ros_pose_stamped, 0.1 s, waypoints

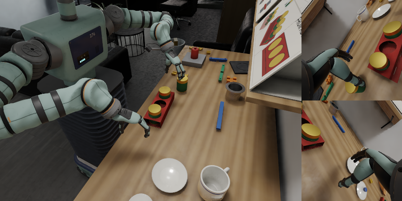R 461 -215 131, 0 0 -100, 94 34 0, 72, tips 12 -3 104, 18 81 105, 3 81 105. L 449 162 132, 0 0 -100, -95 31 0, 72, tips 13 3 105, 18 -82 105, 4 -82 105. Base. Camera 713 -519 606, -38 65 -66, 88 46 -5
right_pose: {position: {x: 0.4609, y: -0.2154, z: 0.1309}, orientation: {x: -0.572, y: -0.820, z: -0.001, w: 0.001}}
right_gripper: {position: 0.0718}
right_thumb: {thumb_x: 0.0124, thumb_y: -0.0032, thumb_z: 0.1044}
right_index: {index_x: 0.0181, index_y: 0.0813, index_z: 0.1055}
right_middle: {middle_x: 0.0030, middle_y: 0.0809, middle_z: 0.1053}
left_pose: {position: {x: 0.4492, y: 0.1619, z: 0.1323}, orientation: {x: 0.586, y: -0.811, z: 0.001, w: 0.001}}
left_gripper: {position: 0.0722}
left_thumb: {thumb_x: 0.0126, thumb_y: 0.0031, thumb_z: 0.1050}
left_index: {index_x: 0.0179, index_y: -0.0818, index_z: 0.1055}
left_middle: {middle_x: 0.0035, middle_y: -0.0817, middle_z: 0.1054}
base: {forward: 0.0000, left: 0.0000, turn_left: 0.000}

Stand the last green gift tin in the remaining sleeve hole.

right_pose: {position: {x: 0.4602, y: -0.2152, z: 0.1311}, orientation: {x: -0.571, y: -0.821, z: -0.001, w: 0.002}}
right_gripper: {position: 0.0711}
right_thumb: {thumb_x: 0.0124, thumb_y: -0.0022, thumb_z: 0.1044}
right_index: {index_x: 0.0180, index_y: 0.0812, index_z: 0.1055}
right_middle: {middle_x: 0.0030, middle_y: 0.0811, middle_z: 0.1053}
left_pose: {position: {x: 0.4618, y: 0.2024, z: 0.1323}, orientation: {x: 0.582, y: -0.813, z: 0.000, w: 0.000}}
left_gripper: {position: 0.0723}
left_thumb: {thumb_x: 0.0123, thumb_y: 0.0037, thumb_z: 0.1050}
left_index: {index_x: 0.0176, index_y: -0.0816, index_z: 0.1055}
left_middle: {middle_x: 0.0035, middle_y: -0.0819, middle_z: 0.1054}
base: {forward: 0.0000, left: -0.0001, turn_left: 0.000}
